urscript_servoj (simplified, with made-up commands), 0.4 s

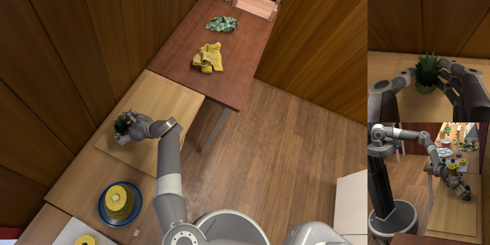R joints -38 100 -74 84 135 71 -19, 866 9 91, 75 23 -62, 29 -96 0, 60, tips 0 -45 176, 30 31 179, 0 38 178, -30 29 178. Torso joints 937. Camera 458 226 952, 23 -43 -87, -76 -64 12
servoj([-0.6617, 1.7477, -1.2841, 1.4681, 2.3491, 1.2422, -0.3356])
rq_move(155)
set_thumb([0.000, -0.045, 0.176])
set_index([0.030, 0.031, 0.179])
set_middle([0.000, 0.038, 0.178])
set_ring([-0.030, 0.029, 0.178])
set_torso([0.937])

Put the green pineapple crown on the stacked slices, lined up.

servoj([-0.6975, 1.7055, -1.3139, 1.5325, 2.2962, 1.2736, -0.3128])
rq_move(182)
set_thumb([0.000, -0.032, 0.173])
set_index([0.030, 0.023, 0.176])
set_middle([0.000, 0.032, 0.177])
set_ring([-0.030, 0.023, 0.177])
set_torso([0.938])
